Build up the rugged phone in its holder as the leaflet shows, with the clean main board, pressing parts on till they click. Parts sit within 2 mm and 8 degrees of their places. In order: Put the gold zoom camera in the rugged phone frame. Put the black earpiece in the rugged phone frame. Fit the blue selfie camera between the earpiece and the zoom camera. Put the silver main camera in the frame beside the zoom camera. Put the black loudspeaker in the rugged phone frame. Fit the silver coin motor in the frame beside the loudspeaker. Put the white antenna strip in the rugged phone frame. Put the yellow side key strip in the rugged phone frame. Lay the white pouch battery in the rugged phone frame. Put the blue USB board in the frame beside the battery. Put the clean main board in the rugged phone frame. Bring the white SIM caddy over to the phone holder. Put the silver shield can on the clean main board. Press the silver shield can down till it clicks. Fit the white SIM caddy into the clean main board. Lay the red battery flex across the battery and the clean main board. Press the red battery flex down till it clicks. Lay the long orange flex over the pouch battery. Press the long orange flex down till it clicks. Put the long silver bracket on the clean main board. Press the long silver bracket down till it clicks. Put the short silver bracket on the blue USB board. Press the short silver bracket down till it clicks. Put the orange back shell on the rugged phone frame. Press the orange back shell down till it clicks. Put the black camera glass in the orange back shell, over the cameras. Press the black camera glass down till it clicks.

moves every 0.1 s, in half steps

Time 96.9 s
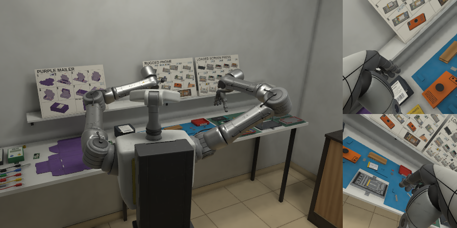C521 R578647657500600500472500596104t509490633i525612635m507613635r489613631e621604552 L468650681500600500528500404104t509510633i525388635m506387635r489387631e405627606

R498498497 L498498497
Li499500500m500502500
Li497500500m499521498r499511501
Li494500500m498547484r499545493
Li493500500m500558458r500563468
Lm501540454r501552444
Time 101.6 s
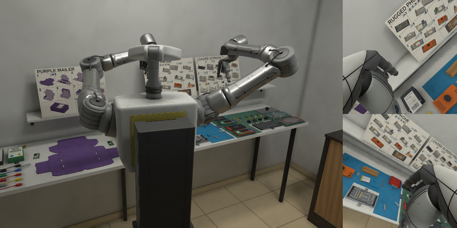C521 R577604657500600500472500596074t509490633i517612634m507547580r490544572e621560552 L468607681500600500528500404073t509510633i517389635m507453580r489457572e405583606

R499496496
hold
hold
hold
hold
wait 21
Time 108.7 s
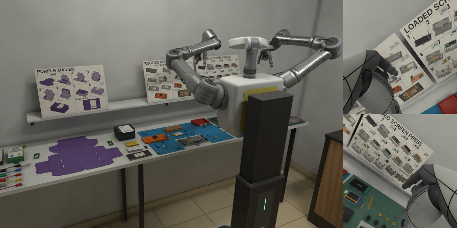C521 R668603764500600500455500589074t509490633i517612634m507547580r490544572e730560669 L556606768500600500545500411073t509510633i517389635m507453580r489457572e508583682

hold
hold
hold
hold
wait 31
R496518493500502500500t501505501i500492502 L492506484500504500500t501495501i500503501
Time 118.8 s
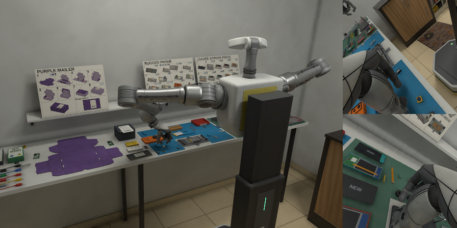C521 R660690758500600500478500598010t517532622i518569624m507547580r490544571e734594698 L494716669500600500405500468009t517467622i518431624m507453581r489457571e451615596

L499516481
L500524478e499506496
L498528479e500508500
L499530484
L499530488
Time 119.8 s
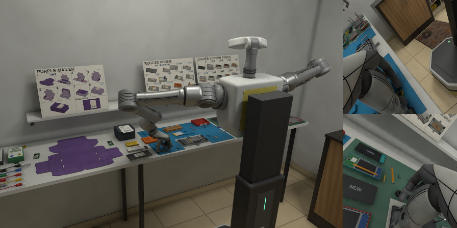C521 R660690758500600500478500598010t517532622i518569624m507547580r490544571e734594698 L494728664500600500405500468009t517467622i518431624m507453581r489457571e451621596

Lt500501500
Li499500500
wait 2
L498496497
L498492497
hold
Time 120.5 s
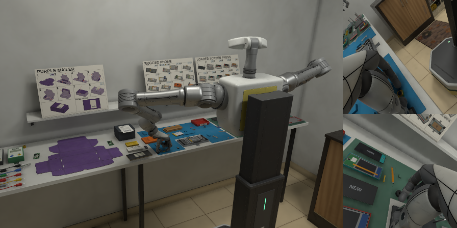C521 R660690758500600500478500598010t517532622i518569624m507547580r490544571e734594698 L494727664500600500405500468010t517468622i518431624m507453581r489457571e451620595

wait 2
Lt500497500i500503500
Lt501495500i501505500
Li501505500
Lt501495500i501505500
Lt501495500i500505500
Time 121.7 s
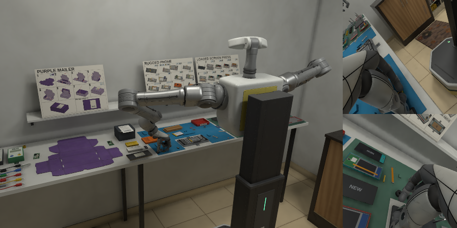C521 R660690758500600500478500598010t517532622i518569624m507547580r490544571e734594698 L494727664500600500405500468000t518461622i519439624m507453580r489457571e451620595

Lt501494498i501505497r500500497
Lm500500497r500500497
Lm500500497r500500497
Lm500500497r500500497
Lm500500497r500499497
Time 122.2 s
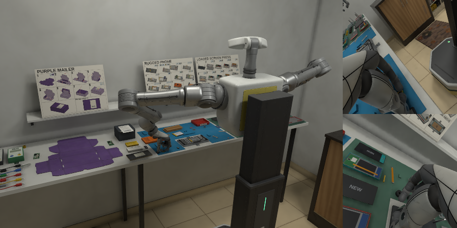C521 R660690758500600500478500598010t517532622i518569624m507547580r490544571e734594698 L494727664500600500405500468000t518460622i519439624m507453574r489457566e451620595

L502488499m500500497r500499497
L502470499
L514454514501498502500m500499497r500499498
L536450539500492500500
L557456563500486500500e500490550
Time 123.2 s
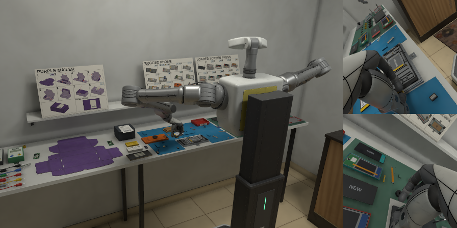C521 R660690758500600500478500598010t517532622i518569624m507547580r490544571e734594698 L517713692500600498413499451000t518460623i519439624m507452570r489455562e453622616

L555496562503486501500
L542498544504490499500
L525498527503494498500
hold
hold
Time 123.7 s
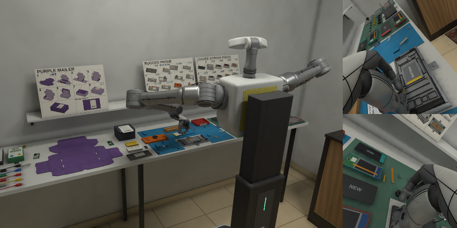C521 R660690758500600500478500598010t517532622i518569624m507547580r490544571e734594697 L526712703500600499417500444000t518460623i519439624m507452570r489455562e456629625

L498500497
hold
L500506493
L500514486501498502500
L501524480
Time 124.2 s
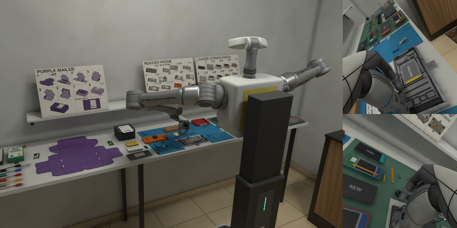C521 R660690758500600500478500598010t517532622i518569624m507547580r490544571e734594697 L526714701500600500417500444000t518460623i519439624m507452570r489455562e456630624

L501532480
L500536486
L500532493
L501524497
L501518497
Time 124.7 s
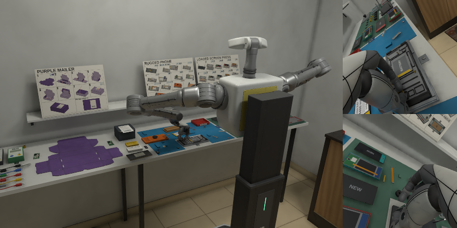C521 R660690758500600500478500598010t517532622i518569624m507547580r490544571e734594698 L527722699500600500417500444000t518460623i519439624m507452570r489455562e457636622

L501512497
L502504499
hold
L500500500
L497500499
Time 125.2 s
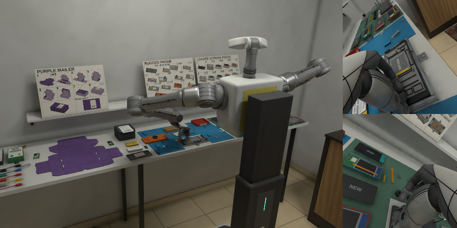C521 R660690758500600500478500598010t517532622i518569624m507547580r490544571e734594698 L527724699500600500417500444000t518461623i519439624m507452570r489455562e457637622

L496500498
L495500496
L497500492
L500500493
L503500493
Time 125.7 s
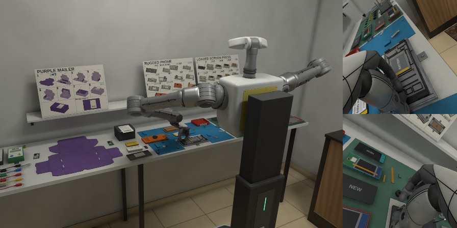C521 R660690758500600500478500598010t517532622i518569624m507547580r490544571e734594697 L526724699500600500417500444000t518460622i519438624m507452570r489455562e457637622

L504500495
hold
L503498501
hold
L501500502
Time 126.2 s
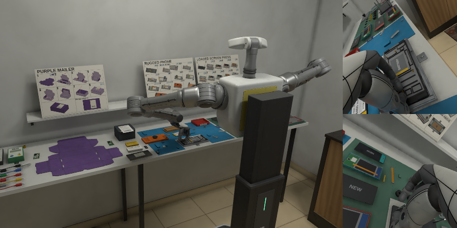C521 R660690758500600500478500598010t517532622i518569624m507547580r490544571e734594698 L527724699500600500417500444000t518460623i519439624m507452570r489455562e457637622

L497500499
Li500504499r500499500
L498502497
hold
hold
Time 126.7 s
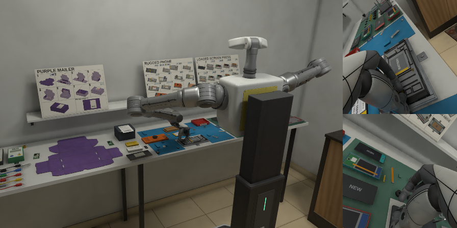C521 R660690758500600500478500598010t517532622i518569624m507547580r490544571e734594698 L527724699500600500417500444000t518460623i519439624m507452569r489454562e457637622

hold
Lt501497499i501502499
Lt500501500i500501500
Li500499500
hold
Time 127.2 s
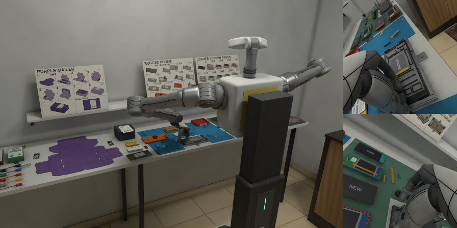C521 R660690758500600500478500598010t517532622i518569624m507547580r490544571e734594698 L527724699500600500417500444000t518461622i519438624m507452569r489454562e457637622

Lt500501500i500498500
Lt500502500i500498500
Lt499503500i499496500
hold
Lt500501500m500501503r500501503
Lm500501504r500502504
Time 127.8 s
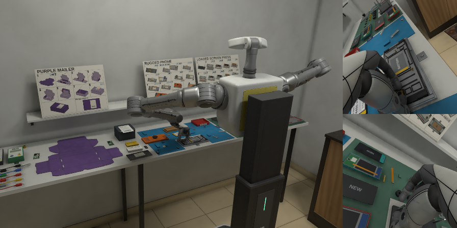C521 R660690758500600500478500598010t517532622i518569624m507547580r490544571e734594698 L527724699500600500417500444004t517464623i518434624m507453571r489455564e457638622

L499492498r500501503
L499482498i500501500m500500502
L498468501i500501500m500500502r500500502
L494454506m500500505r500501504
L491450511m500500505r500501504
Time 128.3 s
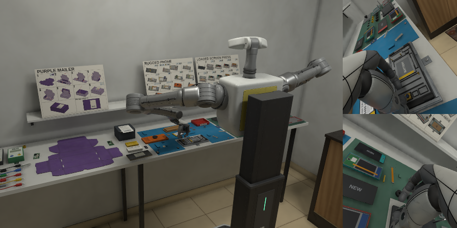C521 R660690758500600500478500598010t517532622i518569624m507547580r490544571e734594698 L526717700499600500417500444004t517464623i518434624m507453577r489456568e456633622

L490458514m500500502r500501503
L492474510m500500502r500500502
L496488505
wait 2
Lm499499501
hold
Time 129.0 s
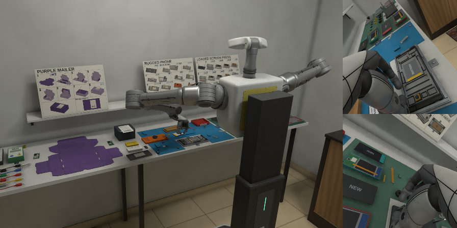C521 R660690758500600500478500598010t517532622i518569624m507547580r490544571e734594697 L524712702500600500417500444004t517464623i518434624m507453579r489456571e456629623

hold
L499500496
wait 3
L493498483500498500500
L487498466500494500500
L478498445500490500500
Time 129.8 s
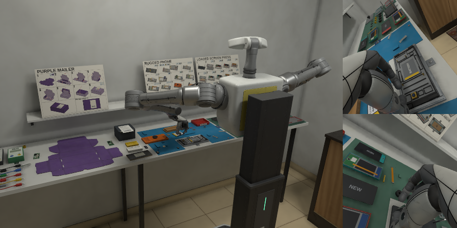C521 R660690758500600500478500597010t517532622i518569624m507547580r490544571e734594698 L523712699499600500419499442004t517464623i518434624m506453580r489456571e455629620

L473500431500488500500
L471504423500486500500
L474508428501486497500
L481512446501490497500
L487516463500494500500
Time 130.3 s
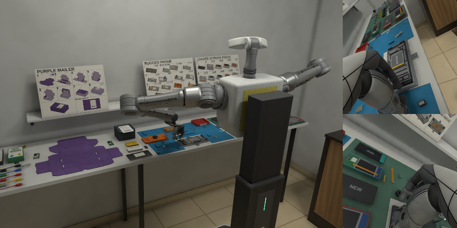C521 R660690758500600500478500598010t517532622i518569624m507547580r490544571e734594697 L517714682500600500426501433004t517464623i518434624m506453580r489456571e452628600

L493512483
L498504494
hold
hold
L503508493500498500500
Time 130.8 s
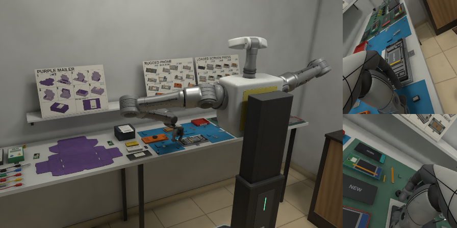C521 R660690758500600500478500598010t517532622i518569624m507547580r490544571e734594698 L516716680500600500426500432004t517464623i518434624m506453580r489456571e452629598

L507522488500496500500
L508532487
L508536490500498500500
L503534493
L502528496e503516505
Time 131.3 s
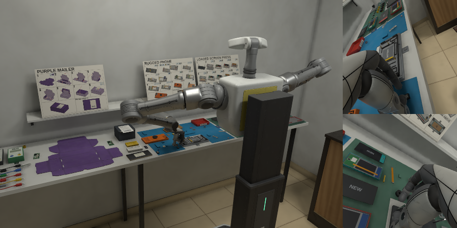C521 R660690758500600500478500598010t517532622i518569624m507547580r490544571e734594698 L517723678500600500428500431004t517464623i518434624m506453580r489456571e453636596

L501520497
L500512500
L501506497
L501502497
hold
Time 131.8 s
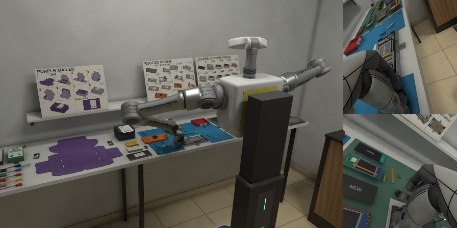C521 R660690758500600500478500598010t517532622i518569624m507547580r490544571e734594698 L517727678500600500428500431004t517464623i518434624m506453580r489456571e454638597

hold
R501498497 Lt501496500i501504500
Lt501495500i501505500
Lt501495500i500505500
Lt501494500i500505500
Lt501495500i500505500
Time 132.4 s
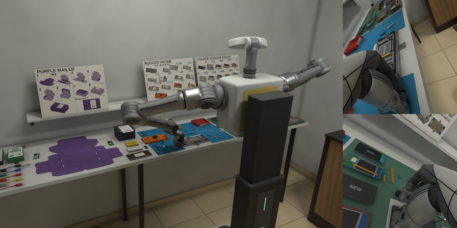C521 R660690758500600500478500598010t517532622i518569624m507547580r490544571e734594698 L517727678500600500428500431000t518459623i519438624m506453580r489456571e454638597

Lt500498499i500503498
Lt500495497i501505496m500500498r500500498
Li501506496m500500496r500500497
Lt501494498r500500497
Li501506498m500500497r500500497
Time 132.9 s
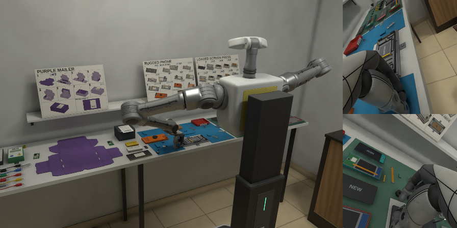C521 R660690758500600500478500598010t517532622i518569624m507547580r490544571e734594698 L517727678500600500428500431000t518459623i519439624m506453577r489456568e454638597

Lm500500497r500500497
hold
Lm500500497r500499497
L501490497
L501472497m500500497r500499497
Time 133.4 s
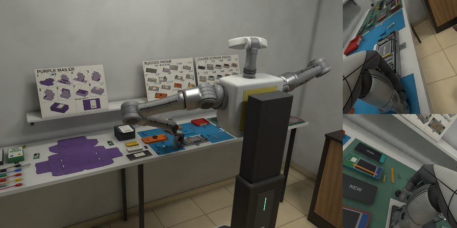C521 R660690758500600500478500598010t517532622i518569624m507547580r490544571e734594698 L517727678500600500428500431000t518459623i519439624m507453573r489456564e454637597

L508452509500504500500
L522438529500510500500
L537442548500514500500
L547460560500518500500
L545478557500518500500
